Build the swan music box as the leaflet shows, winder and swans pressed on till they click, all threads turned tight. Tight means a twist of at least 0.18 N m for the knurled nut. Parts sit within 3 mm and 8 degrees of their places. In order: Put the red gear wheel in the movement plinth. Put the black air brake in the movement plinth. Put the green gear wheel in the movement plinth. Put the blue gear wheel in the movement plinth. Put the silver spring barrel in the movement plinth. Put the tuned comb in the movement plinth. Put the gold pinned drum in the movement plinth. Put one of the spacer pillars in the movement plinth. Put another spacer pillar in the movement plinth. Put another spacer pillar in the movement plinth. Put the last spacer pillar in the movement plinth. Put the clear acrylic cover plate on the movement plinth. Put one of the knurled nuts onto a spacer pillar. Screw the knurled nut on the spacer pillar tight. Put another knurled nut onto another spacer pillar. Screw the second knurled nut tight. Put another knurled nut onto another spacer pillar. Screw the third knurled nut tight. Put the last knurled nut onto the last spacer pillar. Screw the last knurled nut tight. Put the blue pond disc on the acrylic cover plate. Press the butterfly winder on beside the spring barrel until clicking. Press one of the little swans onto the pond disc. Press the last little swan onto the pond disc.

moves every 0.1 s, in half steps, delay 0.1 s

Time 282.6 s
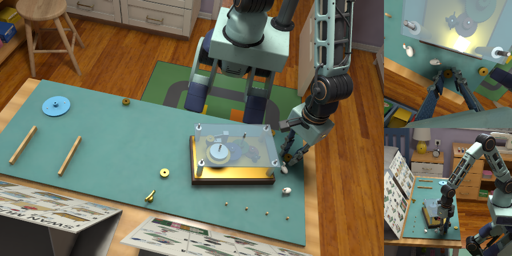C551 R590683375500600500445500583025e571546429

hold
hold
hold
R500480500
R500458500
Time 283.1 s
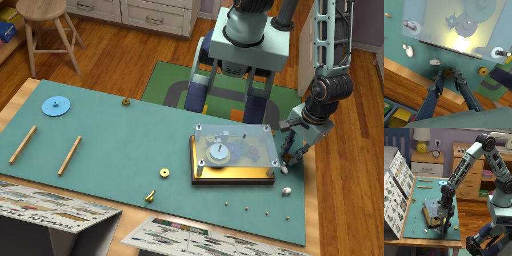C551 R590683375500600500445501583024e571546429

R500440500
R500434500
R498430500500496502500
R498432500500490502500
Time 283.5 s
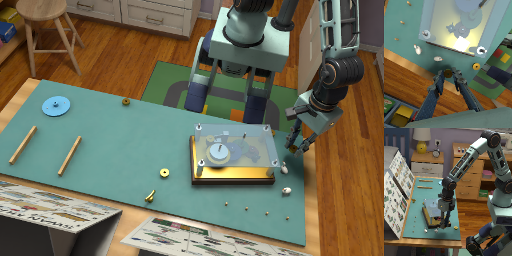C551 R590671375500600499444501583024e569541436

R497434503500478500500
R493440504502464500500
R489462505502450500500
R487484505500440500500
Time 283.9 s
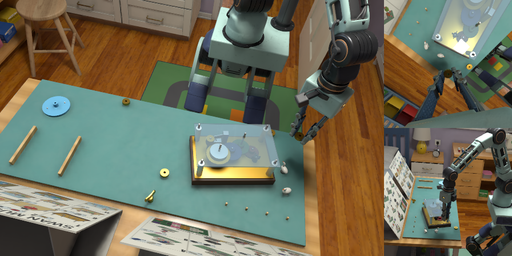C551 R588656376500600499428501569024e566536444

R487494507500434502500
R487498507500434502500
R487500507500436500500
R487498507500436500500
